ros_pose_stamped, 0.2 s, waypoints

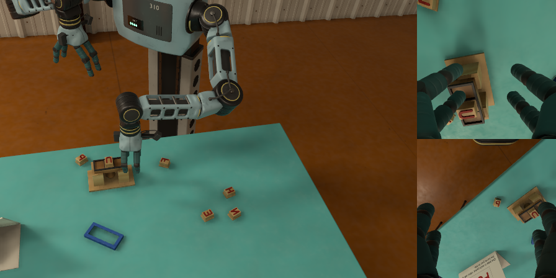R 403 -80 339, 0 0 -100, 0 100 0, 112, tips 19 -66 131, 19 66 131, -19 66 131, -19 -66 131. L 511 181 129, 1 1 -100, 87 49 1, 52, tips 19 35 131, 19 -34 131, -19 -34 131, -19 34 131. Base. Camera 1229 687 1110, -67 -24 -70, -42 90 9
right_pose: {position: {x: 0.4033, y: -0.0799, z: 0.3391}, orientation: {x: 0.000, y: -1.000, z: 0.000, w: 0.001}}
right_gripper: {position: 0.1117}
right_thumb: {thumb_x: 0.0186, thumb_y: -0.0658, thumb_z: 0.1312}
right_index: {index_x: 0.0186, index_y: 0.0657, index_z: 0.1312}
right_middle: {middle_x: -0.0186, middle_y: 0.0657, middle_z: 0.1312}
right_ring: {ring_x: -0.0186, ring_y: -0.0657, ring_z: 0.1312}
left_pose: {position: {x: 0.5105, y: 0.1809, z: 0.1288}, orientation: {x: 0.506, y: 0.863, z: 0.006, w: 0.004}}
left_gripper: {position: 0.0524}
left_thumb: {thumb_x: 0.0186, thumb_y: 0.0347, thumb_z: 0.1313}
left_index: {index_x: 0.0186, index_y: -0.0339, index_z: 0.1312}
left_middle: {middle_x: -0.0186, middle_y: -0.0337, middle_z: 0.1313}
left_ring: {ring_x: -0.0186, ring_y: 0.0337, ring_z: 0.1308}
base: {forward: 0.0000, left: 0.0000, turn_left: 0.000}

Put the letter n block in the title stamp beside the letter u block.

right_pose: {position: {x: 0.4033, y: -0.0800, z: 0.3391}, orientation: {x: 0.000, y: -1.000, z: 0.000, w: 0.000}}
left_pose: {position: {x: 0.4964, y: 0.2583, z: 0.1231}, orientation: {x: 0.597, y: 0.803, z: 0.006, w: -0.002}}
left_gripper: {position: 0.0531}
left_thumb: {thumb_x: 0.0186, thumb_y: 0.0350, thumb_z: 0.1313}
left_index: {index_x: 0.0186, index_y: -0.0342, index_z: 0.1312}
left_middle: {middle_x: -0.0186, middle_y: -0.0344, middle_z: 0.1313}
left_ring: {ring_x: -0.0186, ring_y: 0.0338, ring_z: 0.1307}
base: {forward: 0.0000, left: 0.0003, turn_left: -0.001}
